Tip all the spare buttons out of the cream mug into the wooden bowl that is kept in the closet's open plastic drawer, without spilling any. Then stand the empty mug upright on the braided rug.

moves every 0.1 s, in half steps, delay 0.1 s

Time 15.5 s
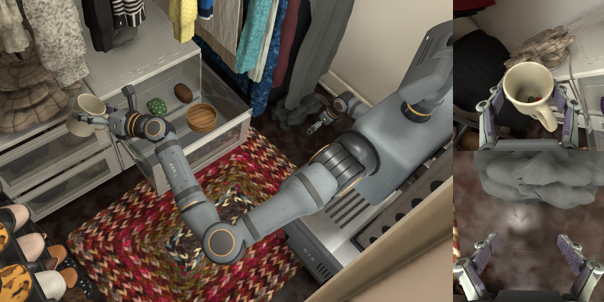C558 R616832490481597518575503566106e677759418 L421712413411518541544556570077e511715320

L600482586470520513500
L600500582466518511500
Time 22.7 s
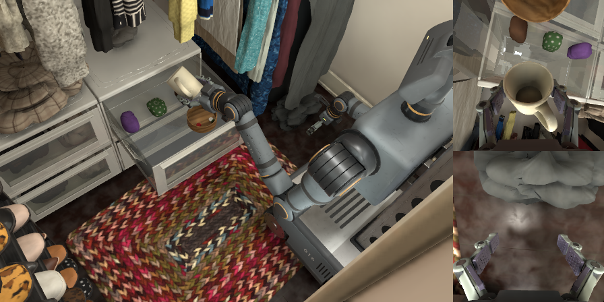C558 R616832490481597517575503566106e677759418 L481741455433539563442526423077e559760363

L425442442534474491500
L413438436538472491500
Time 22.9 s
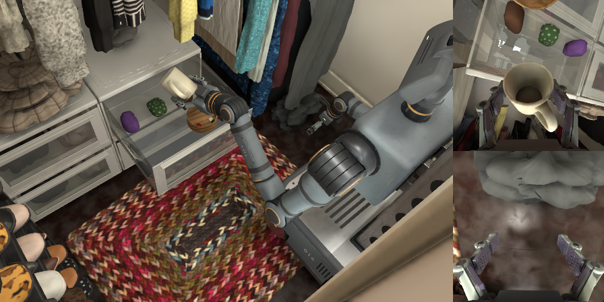C558 R616832490481597517575503566106e677759418 L477738452431537562447532422077e554760360

L403434434542472489500
L395434430546470487500
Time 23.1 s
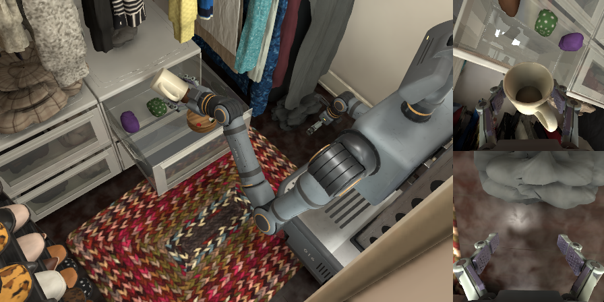C558 R616832490481597517575503566106e677759418 L468732446426531560456545422077e539754348

L391434428548470485500
L388440426550470481500
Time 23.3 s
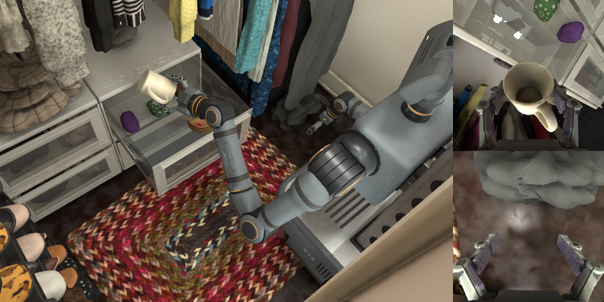C558 R616832490481597517575503566106e677759418 L461727441423528558462554425077e534751344

L386444424550472481500
L386452422552472479500
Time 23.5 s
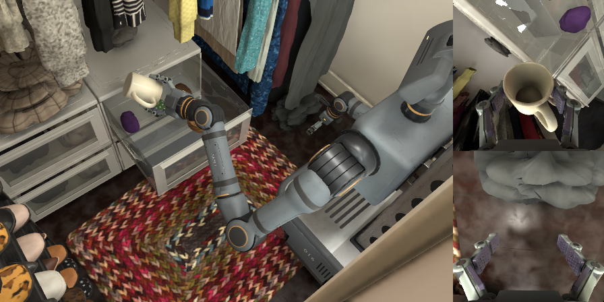C558 R616832490481597517575503566106e677759418 L449721434419523554474569432077e521738332

L388462420552472477500
L390474416555472475500
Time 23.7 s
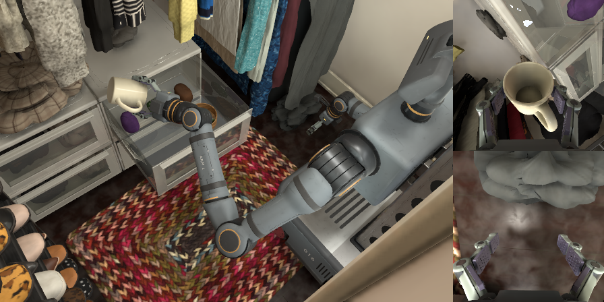C558 R616832490481597517575503566106e677759418 L442718429417521552481577439077e518733328

L392484414555474473500
L396498412555476473500
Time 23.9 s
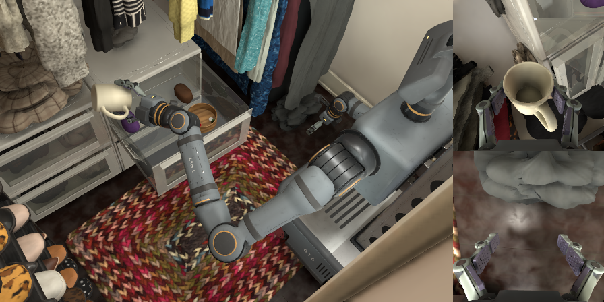C558 R616832490481597517575503566106e677759418 L430716420414519548494589455077e513719321

L400510410555476471500
L408528408555476471500
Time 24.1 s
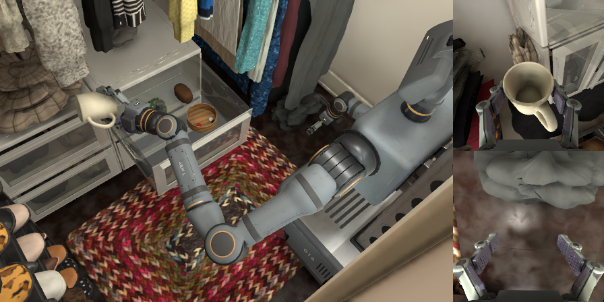C558 R616832490481597517575503566106e677759418 L424715415413518545502594466077e512715319

L414542408555478469500
L424558408555478469500
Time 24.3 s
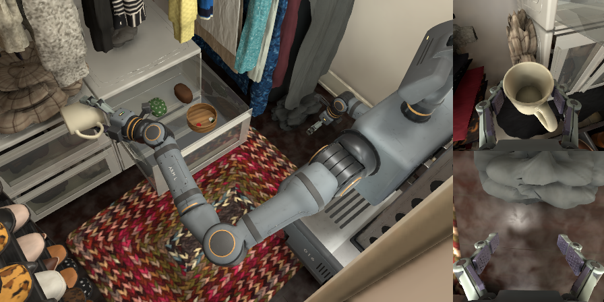C558 R616832490481597517575503566106e677759418 L415717407411519543512598482077e511709316

L436572409555480467500
L450586411553480467500
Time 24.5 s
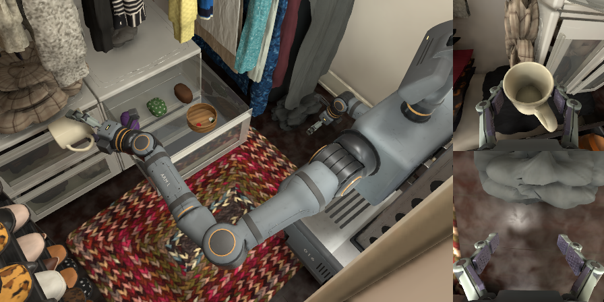C558 R616832490481597517575503566106e677759418 L407723398411520540523597503077e511705314

L462600413551482467500
L478610422551480467500
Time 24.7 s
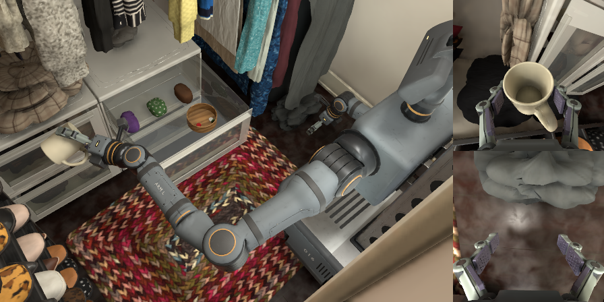C558 R616832490481597518575503566106e677759418 L403731391411523539532593520077e512706313

L492618428551480467500
L507624438549480467500
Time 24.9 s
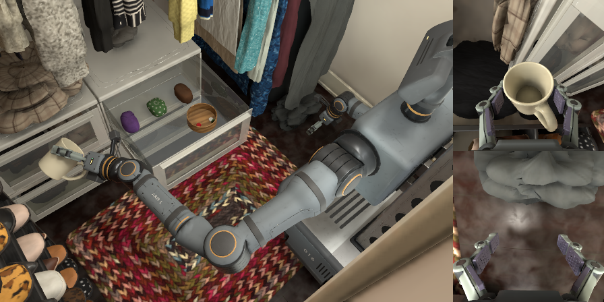C558 R616832490481597518575503566106e677759418 L401738385411525538538587531077e512707313

L517628446549480467500
L529632455547478467500
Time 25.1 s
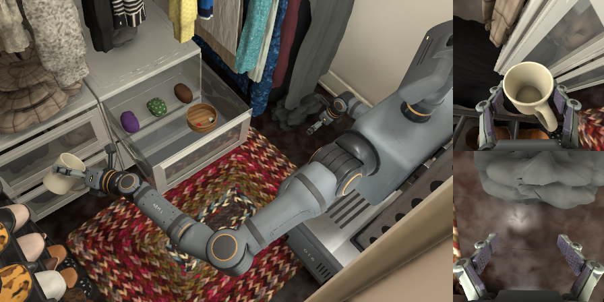C558 R616832490481597518575503566106e677759418 L401751379411529537544575549077e515714312

L535634461547476469500
L543634467545476471500
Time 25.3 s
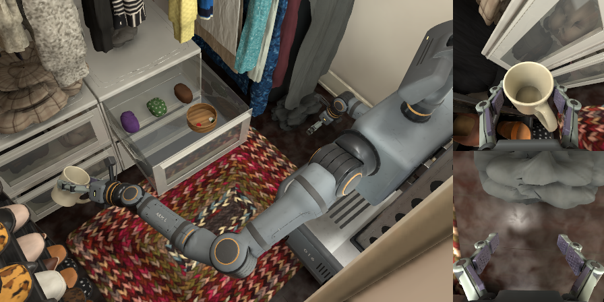C558 R616832490481597518575503566106e677759418 L403763375412532535548563562077e518720313

L547634471543474471500
L553634475541474473500
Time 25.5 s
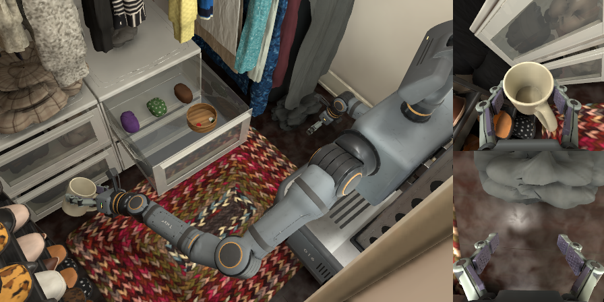C558 R616832490481597518575503566106e677759418 L406772373412534534548553570077e520723313

L556634479539472473500
L560634481537470473500
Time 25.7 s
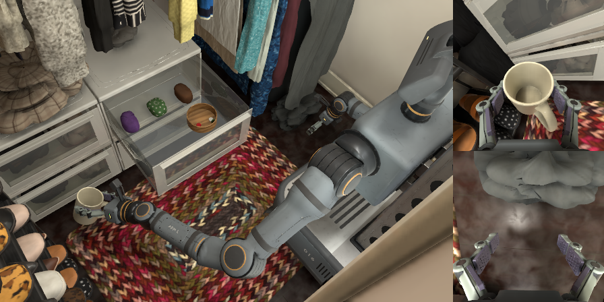C558 R616832490481597518575503566106e677759418 L411786370413538531545537581077e526733316

L560630485535470475500
L558618487530470477500
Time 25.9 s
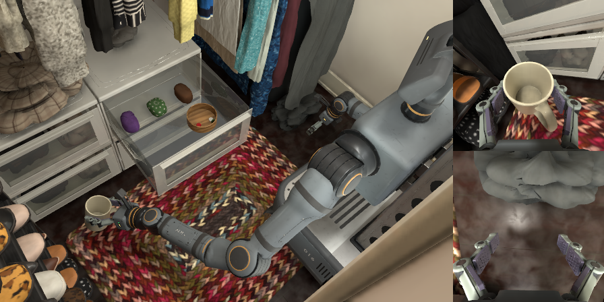C558 R616832490481597518575503566106e677759418 L415795369413541529542527587077e528736318

L552602491526474481500
L544584493520476482500
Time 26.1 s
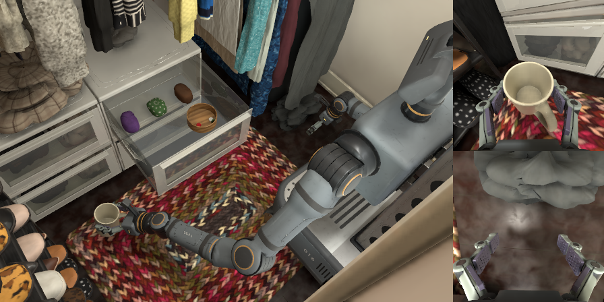C558 R616832490481597518575503566106e677759418 L421808368414545524533514593077e533743323

L536570495516480486500
L528554495512484488500
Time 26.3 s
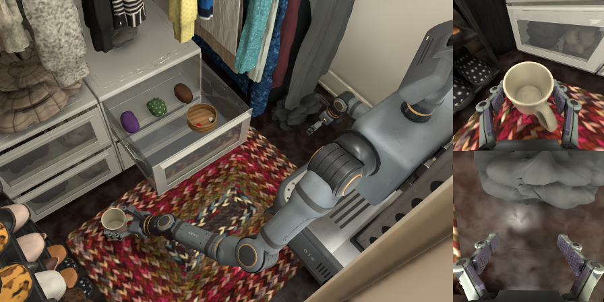C558 R616832490481597518575503566106e677759418 L424816367415548521527506596077e535746325

L524544495508488492500
L514534496506492496500
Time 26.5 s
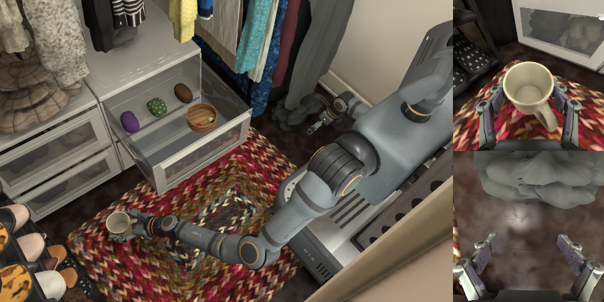C558 R616832490481597517575503566106e677759418 L426820367415549519524503597077e535747326

L508528498
L502520500
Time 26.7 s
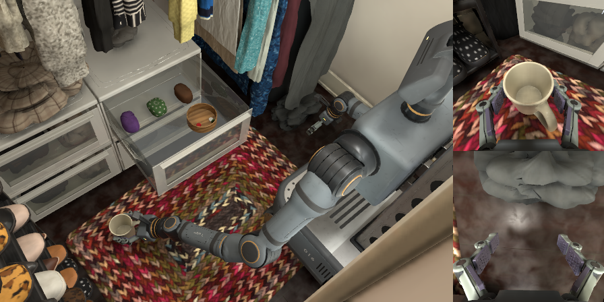C558 R616832490481597517575503566106e677759418 L428823367415550518521501598077e536748328

L502512500500500498500
hold
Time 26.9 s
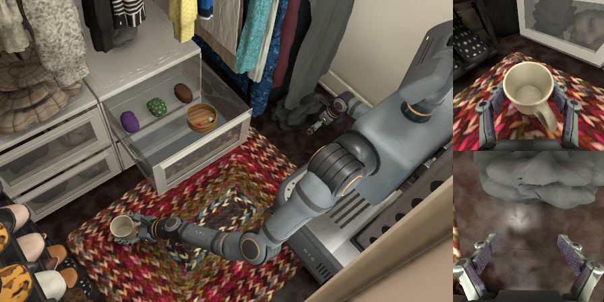C558 R616832490481597517575503566106e677759418 L428825367415550518520500598077e536749330

hold
hold
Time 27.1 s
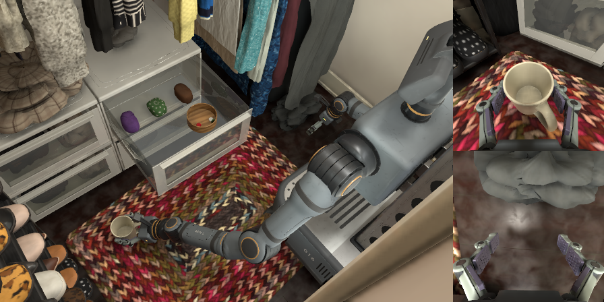C558 R616832490481597517575503566106e677759418 L428826367416551518520500598077e536749331

hold
L500498500500500500529
hold
